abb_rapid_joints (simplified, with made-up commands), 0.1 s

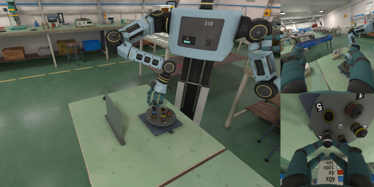R joints 71 36 -113 132 -135 94 -119, 297 -142 101, 23 -25 -94, 73 68 0, 20, tips 18 -17 131, 19 19 131, -19 13 130, -19 -13 130. L joints -1 22 61 135 -57 99 -127, 309 290 476, 49 -87 -7, -87 -48 -16, 112, tips 19 66 131, 19 -66 131, -19 -66 131, -19 66 131. Torso joints 793. Base. Camera 975 134 596, -76 -40 -51, -47 88 2
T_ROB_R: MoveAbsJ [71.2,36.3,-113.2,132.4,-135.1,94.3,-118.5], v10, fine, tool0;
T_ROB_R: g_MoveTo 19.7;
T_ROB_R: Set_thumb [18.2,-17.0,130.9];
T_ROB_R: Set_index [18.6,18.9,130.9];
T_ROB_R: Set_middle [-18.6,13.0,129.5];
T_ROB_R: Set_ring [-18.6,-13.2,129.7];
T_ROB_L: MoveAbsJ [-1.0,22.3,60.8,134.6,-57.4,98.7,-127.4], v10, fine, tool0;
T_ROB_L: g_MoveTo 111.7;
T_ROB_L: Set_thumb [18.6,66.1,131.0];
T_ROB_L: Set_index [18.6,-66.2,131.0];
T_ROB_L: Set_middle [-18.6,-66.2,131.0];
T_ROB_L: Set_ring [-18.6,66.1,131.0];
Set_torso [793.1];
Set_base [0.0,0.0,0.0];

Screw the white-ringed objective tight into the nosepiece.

T_ROB_R: MoveAbsJ [63.6,35.3,-102.7,125.8,-125.4,101.4,-93.2], v500, fine, tool0;
T_ROB_R: g_MoveTo 3.9;
T_ROB_R: Set_thumb [18.2,-6.5,127.2];
T_ROB_R: Set_index [18.6,2.9,125.1];
T_ROB_R: Set_middle [-18.6,2.0,124.5];
T_ROB_R: Set_ring [-18.6,-1.2,124.9];
T_ROB_L: MoveAbsJ [-1.1,22.1,60.8,134.6,-57.4,98.8,-127.6], v10, fine, tool0;
Set_torso [794.0];
Set_base [0.0,0.1,0.0];
